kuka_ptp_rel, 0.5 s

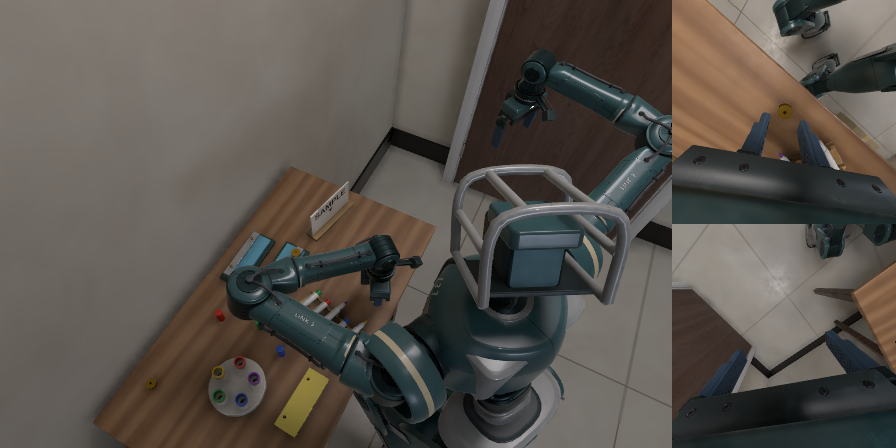R joints -3 113 14 102 115 -95 16, 367 -445 244, 0 0 -100, 0 100 0, 110. L joints 97 28 -102 134 88 -79 158, 275 66 57, 0 -1 -100, -79 61 -1, 39. Torso joints 298. Base. Camera -98 441 1158, 46 -31 -83, -58 -81 -2

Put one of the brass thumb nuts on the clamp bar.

R: PTP_REL {A1 -0.06, A2 0.06, A3 0.04, A4 -0.01, A5 0.04, A6 0.02, A7 0.01}
L: PTP_REL {A1 -2.36, A2 -0.79, A3 -2.61, A4 -0.47, A5 -4.16, A6 0.89, A7 -0.07}
